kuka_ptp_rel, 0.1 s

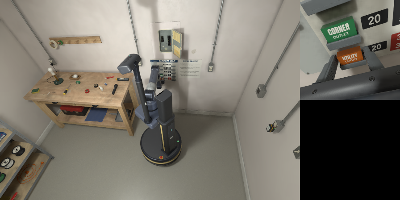R joints 53 88 74 -1 -58 0, 451 -522 797, 59 -77 -25, -80 -61 0, 58. Torso joints 588. Base. Camera -884 628 2306, 56 -37 -74, -66 -74 -13

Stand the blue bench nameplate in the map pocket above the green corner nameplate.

PTP_REL {A1 -0.85, A2 -1.78, A3 4.14, A4 0.95, A5 -2.06, A6 -0.30}
GRIP(65.5)
